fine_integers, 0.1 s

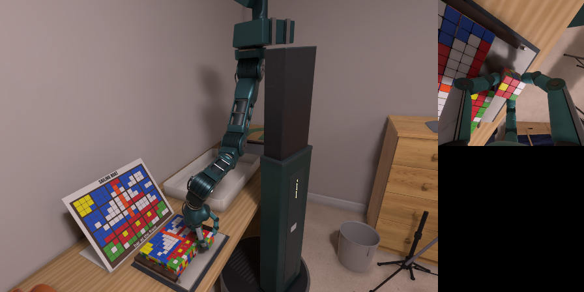R -69 427 843, -13 -17 -98, -93 -32 18, 44, tips 0 -30 152, 26 15 152, -27 16 152. Base. Camera -584 768 1443, 71 -60 -38, -66 -75 -7
-6926,42681,84316,23934,-16816,-52,4437,0,-2975,15171,2595,1498,15188,-2749,1587,15171,0,0,0

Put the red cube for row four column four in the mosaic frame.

-6922,42807,83337,23954,-16836,-80,2993,0,-2425,14971,1745,1248,14938,-1849,1187,14871,0,-4,1
